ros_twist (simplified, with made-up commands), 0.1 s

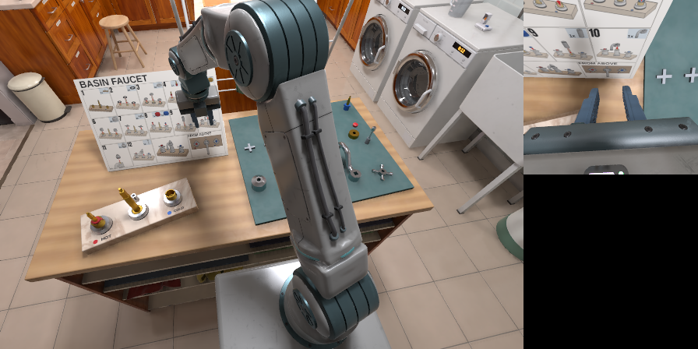R 600 204 170, 19 2 -98, 9 -100 -1, 34. Base. Camera -4 136 682, 58 -11 -80, -19 -98 0

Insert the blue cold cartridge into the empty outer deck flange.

twist: {linear: {x: 0.067, y: -0.235, z: -0.014}, angular: {x: 0.02, y: -0.10, z: -0.10}}
gripper: {position: 0.034}
cmd_vel: {linear: {x: 0.000, y: 0.000}, angular: {z: 0.00}}
